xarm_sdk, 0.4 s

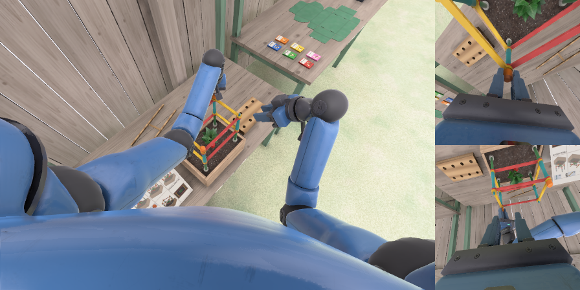R 488 -59 1217, 34 57 -75, -86 52 0, 32. L 669 142 1059, 18 4 -98, -23 97 0, 20. Base. Camera 91 12 1738, 43 9 -90, 19 -98 0
right.set_servo_cartesian([488.0, -59.1, 1216.7, 179.8, 41.8, -121.3])
right.set_gripper_position(292)
left.set_servo_cartesian([668.8, 141.8, 1059.2, 179.8, 10.6, -166.9])
left.set_gripper_position(180)
base.move(0.0, 0.0, 0.0)

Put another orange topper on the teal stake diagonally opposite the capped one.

right.set_servo_cartesian([488.1, -59.3, 1216.6, 179.8, 41.8, -121.3])
left.set_servo_cartesian([668.5, 141.5, 1058.1, 179.9, 10.7, -166.9])
left.set_gripper_position(307)
base.move(0.2, 0.1, 0.0)
